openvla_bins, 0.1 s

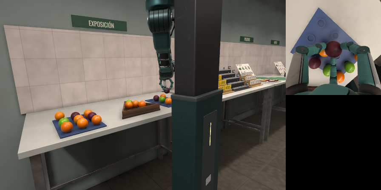R 208 -52 1385, 19 91 37, 70 14 -70, 45, tips 0 -31 152, 26 15 151, -27 16 151. Base. Camera 323, -4 -98 -19

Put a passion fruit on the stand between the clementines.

116 125 112 128 118 125 53 128 128 128 128 128 128 128 128 128 128 128 128
